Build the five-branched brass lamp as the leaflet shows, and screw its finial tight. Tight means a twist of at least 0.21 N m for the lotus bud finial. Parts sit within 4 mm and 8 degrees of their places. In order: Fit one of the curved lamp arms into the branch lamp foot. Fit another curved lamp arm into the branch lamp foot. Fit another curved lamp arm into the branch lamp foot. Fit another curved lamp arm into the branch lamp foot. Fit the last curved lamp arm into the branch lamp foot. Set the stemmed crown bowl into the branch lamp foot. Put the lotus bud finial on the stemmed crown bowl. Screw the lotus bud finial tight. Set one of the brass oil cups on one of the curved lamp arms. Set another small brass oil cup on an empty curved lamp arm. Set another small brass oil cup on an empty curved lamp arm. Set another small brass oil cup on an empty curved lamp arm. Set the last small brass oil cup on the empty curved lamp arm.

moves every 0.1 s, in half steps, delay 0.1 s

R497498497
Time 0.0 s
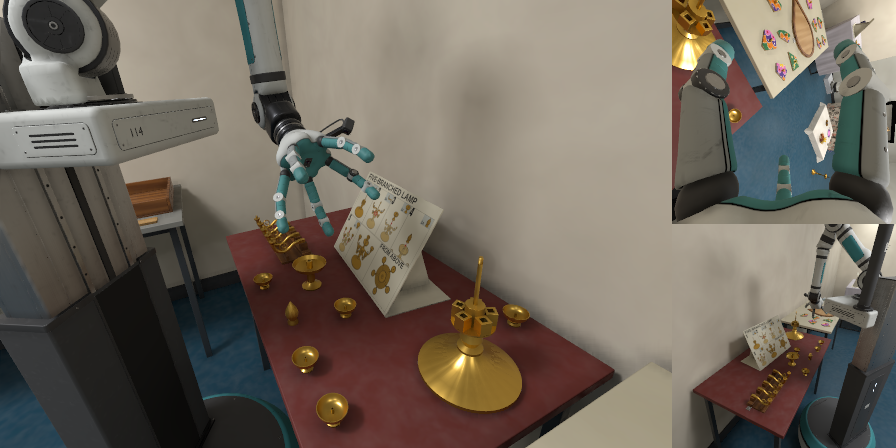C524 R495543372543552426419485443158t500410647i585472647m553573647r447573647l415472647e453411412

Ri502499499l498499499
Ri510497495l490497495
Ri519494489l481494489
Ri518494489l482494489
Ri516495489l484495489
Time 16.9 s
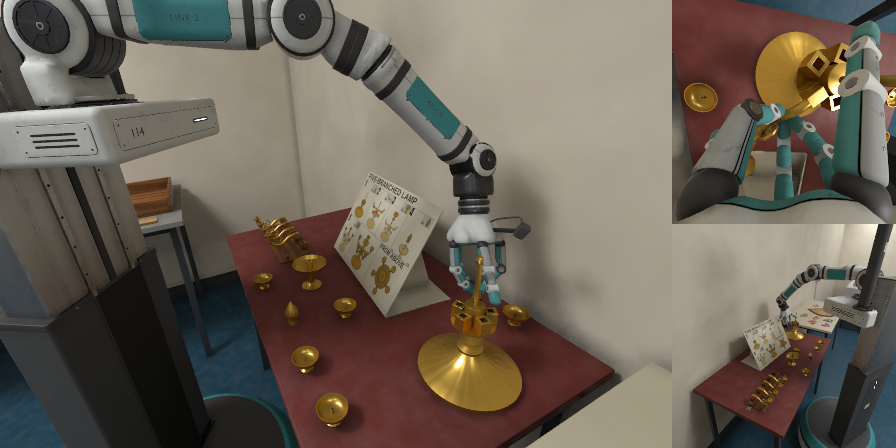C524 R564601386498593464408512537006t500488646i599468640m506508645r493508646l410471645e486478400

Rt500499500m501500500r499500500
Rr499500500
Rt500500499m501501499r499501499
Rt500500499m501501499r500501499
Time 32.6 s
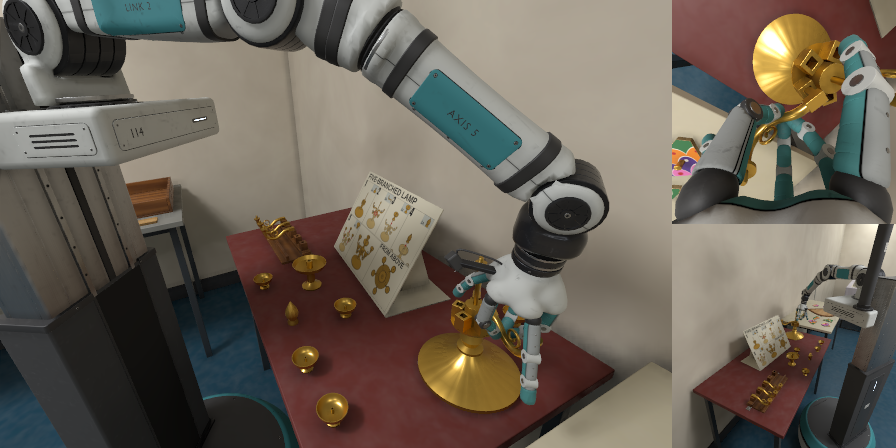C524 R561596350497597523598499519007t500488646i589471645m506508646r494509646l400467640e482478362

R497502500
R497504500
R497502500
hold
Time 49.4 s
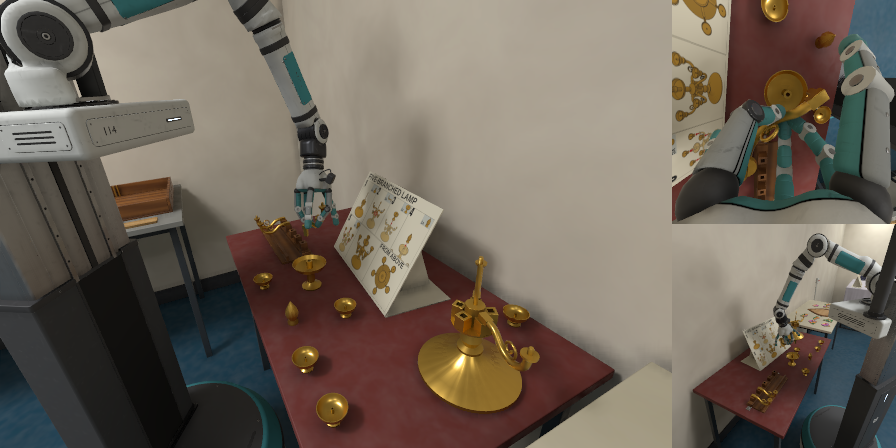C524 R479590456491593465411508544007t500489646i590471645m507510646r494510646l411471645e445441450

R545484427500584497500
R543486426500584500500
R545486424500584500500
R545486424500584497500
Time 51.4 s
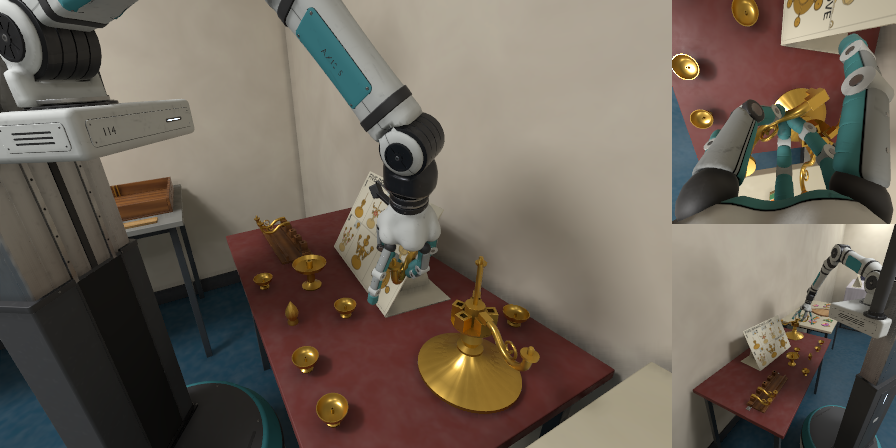C524 R528582377507595530584511446007t500489646i590471645m507510646r494510646l411471645e458447379

R543520426500556500500t500525481m491479485r509478484
R534530439499534499500
R522536461497516500500
R509538481
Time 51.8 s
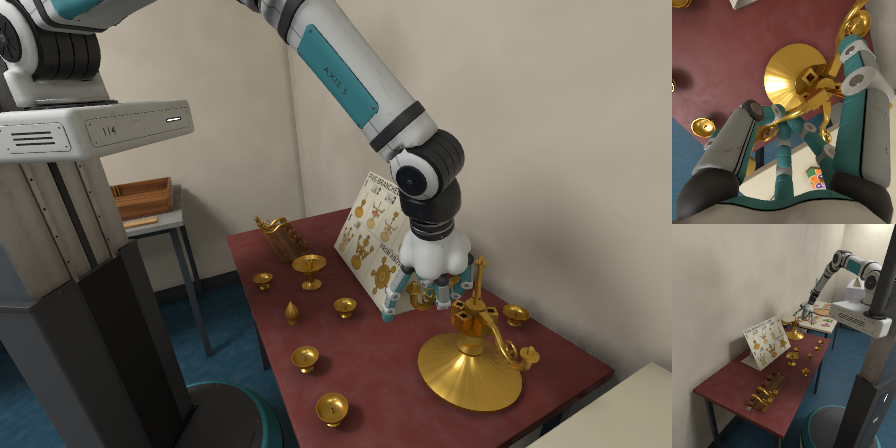C524 R538587360519595524554511416007t500489646i590471645m507510646r494509646l411471645e458456373

R503524494
R497508500
hold
hold
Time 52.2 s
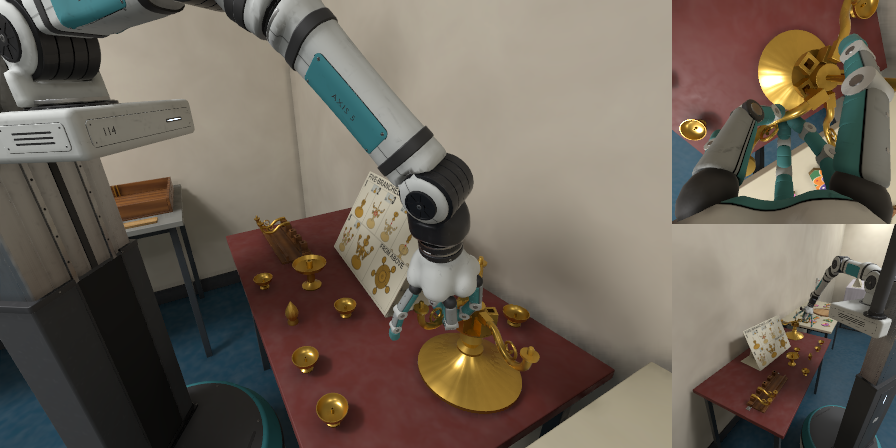C524 R540593358519595523552510415007t500489646i590471645m507510646r493509646l411471645e459463371

R500496500500502500500
hold
R497498500
hold
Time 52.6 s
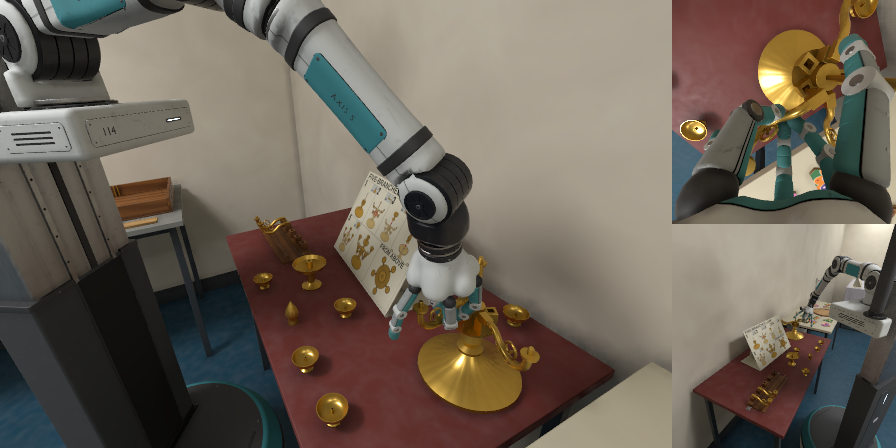C524 R540593358519595523551510415007t500489646i590471645m507510646r493509646l411471645e459463371

hold
R497496500
R496496501
hold
hold
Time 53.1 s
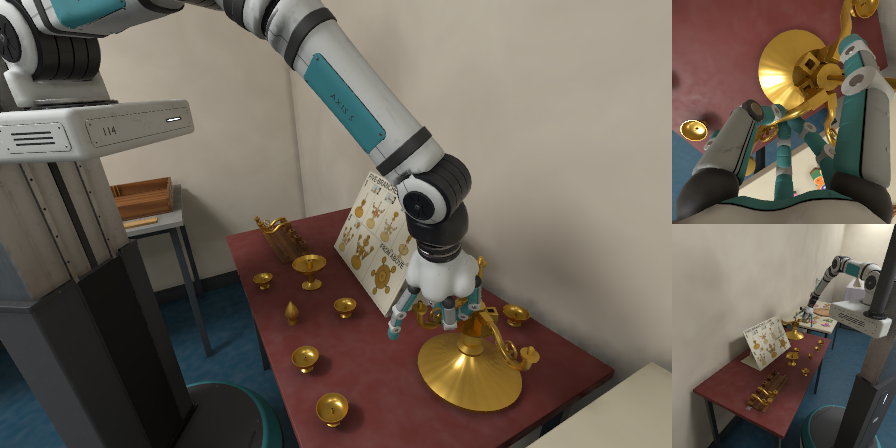C524 R540593358519595523551510415007t500489646i590471645m507510646r493509646l411471645e459463371

hold
R497500503500498500500t500526481m492479486r508478485
R497504503501496501500
R497508503
R497508500
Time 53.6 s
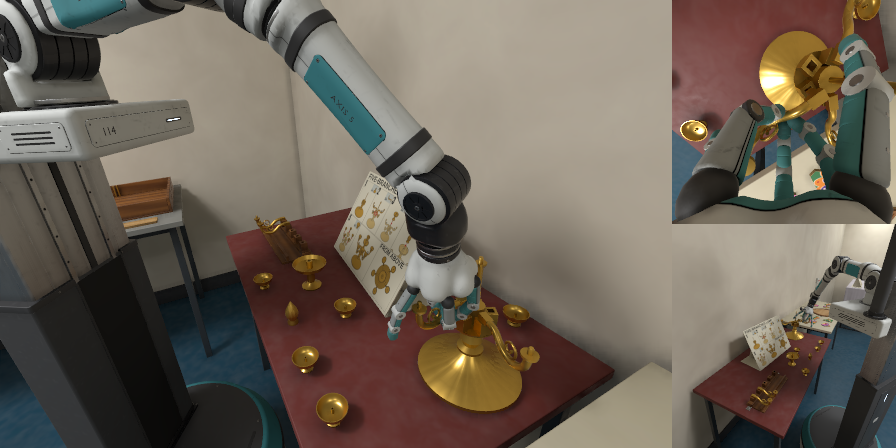C524 R540594358518595523552511415007t500489646i590471645m507510646r493509646l411471645e459463372

R497506500
R500504500
hold
R500498503
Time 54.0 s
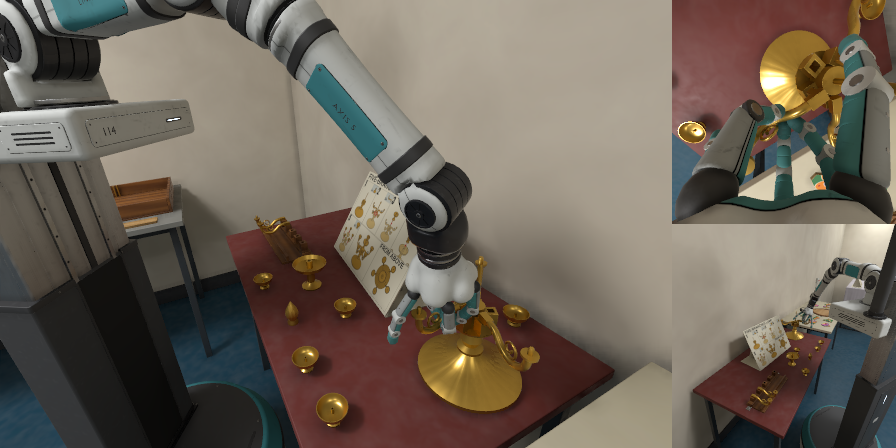C524 R540596358518595524552511416007t500489646i590471645m507510646r493509646l411471645e459466371

R500498503
hold
R497502500
R497504500
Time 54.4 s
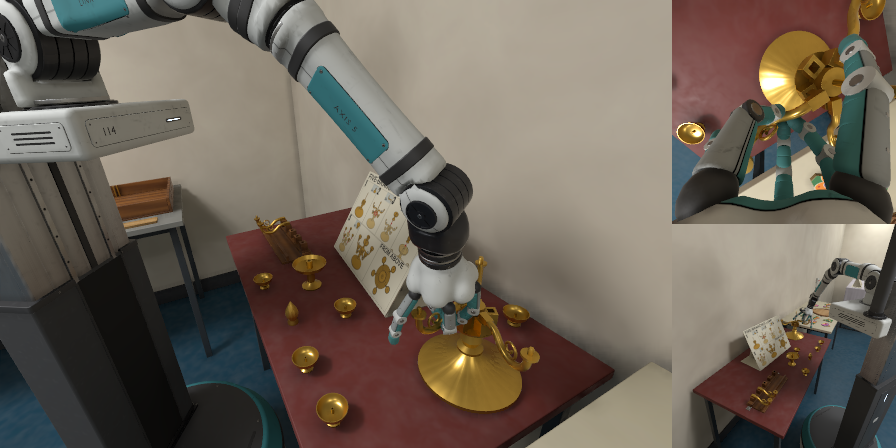C524 R540596359518595524552511416007t500489646i590471645m507510646r493509646l411471645e460466372

hold
hold
hold
R499492499
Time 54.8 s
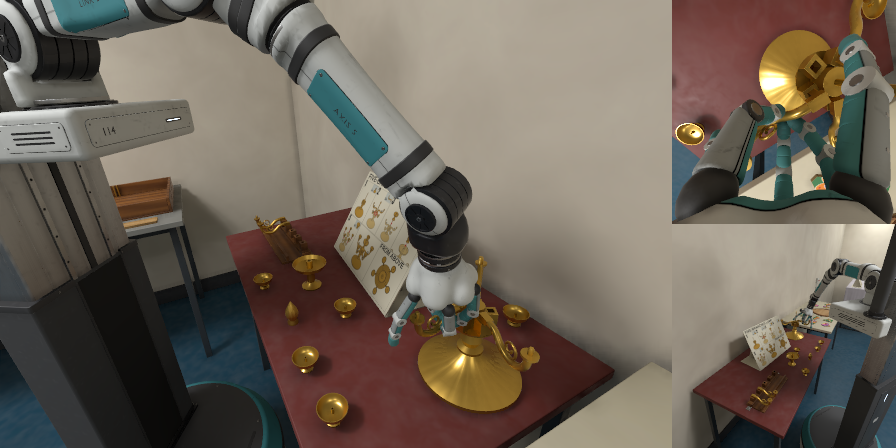C524 R540597359518595524552511416007t500489646i590471645m507510646r493509646l411471645e460467371

R499486499
R499480499
R497478500
R497482500
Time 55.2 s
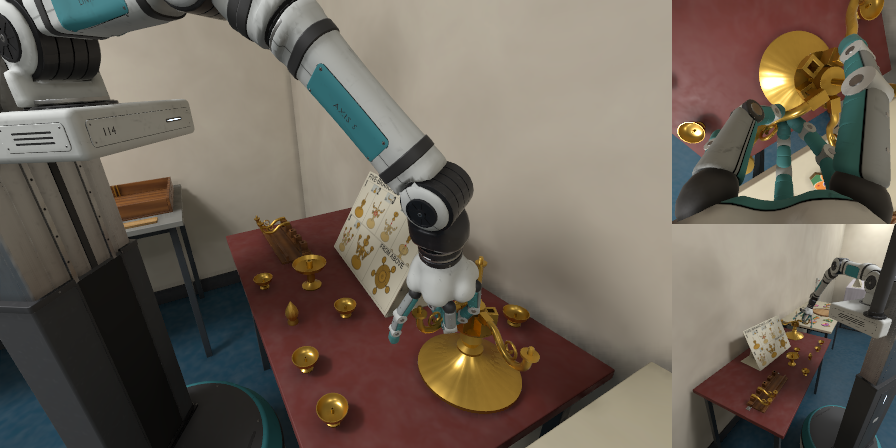C524 R540595359518595524552511416007t500489646i590471645m507510646r493509646l411471645e459465372

R497490500
hold
hold
R497496500
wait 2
